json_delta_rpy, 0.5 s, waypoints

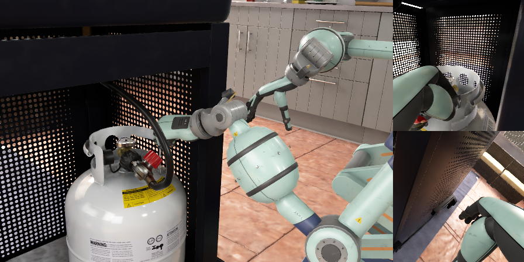R 451 27 609, 0 0 -100, 100 0 0, 96, tips 15 -12 123, 21 106 124, 4 106 125, -13 107 122. L 606 268 584, 48 -42 -77, -82 -52 -23, 0, tips 19 -63 113, 14 -74 127, 7 -45 62, -10 -43 56. Camera 67 973 922, 52 -79 -32, -83 -55 3

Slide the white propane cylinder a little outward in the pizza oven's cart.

{"right": {"position": {"x": -0.2, "y": -0.9, "z": 1.4}, "rotation": {"roll": 0.1, "pitch": -0.2, "yaw": 0.0}}, "left": {"position": {"x": -8.3, "y": -13.0, "z": 0.0}, "rotation": {"roll": -0.3, "pitch": 0.2, "yaw": -1.3}, "grip": 0.01, "thumb": {"thumb_x": 0.3, "thumb_y": -8.4, "thumb_z": -6.2}, "index": {"index_x": 10.4, "index_y": 51.4, "index_z": -22.9}, "middle": {"middle_x": 0.1, "middle_y": 0.6, "middle_z": 0.0}, "ring": {"ring_x": 0.0, "ring_y": 0.6, "ring_z": 0.6}}}
